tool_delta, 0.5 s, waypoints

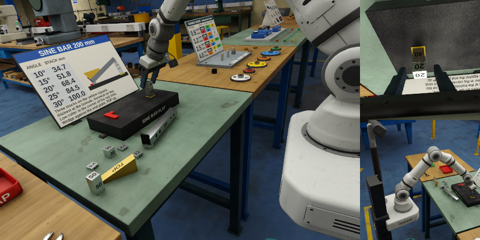R -155 282 870, -38 89 26, -57 -1 -82, 52. Base. Camera 389, -5 47 88, 100 10 0

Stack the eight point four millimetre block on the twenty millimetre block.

R494517447498500496500
